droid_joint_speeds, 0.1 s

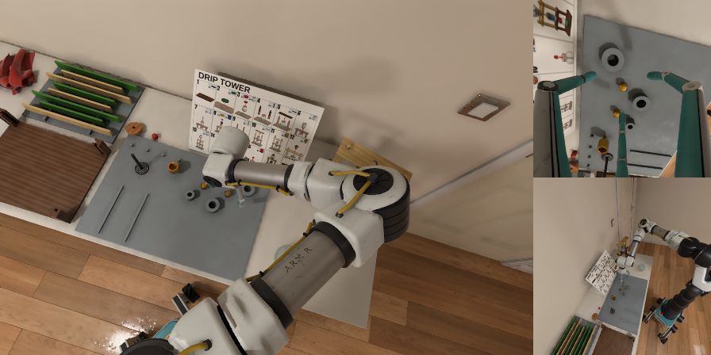R joints 74 99 -110 119 72 -58 -77, 297 -557 83, -1 0 -100, -21 98 0, 108, tips 0 -61 200, 52 30 200, -52 30 200. Torso joints 449. Base. Camera 45 -343 1001, 20 -33 -92, -69 -72 10

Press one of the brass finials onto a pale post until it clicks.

[-0.02, -0.03, 0.00, -0.02, -0.01, 0.02, 0.02, 0.38, 0.000, 0.000, 0.000, 0.000, 0.000, 0.000, 0.000, 0.000, 0.000, 0.000, 0.000, 0.000, 0.00]
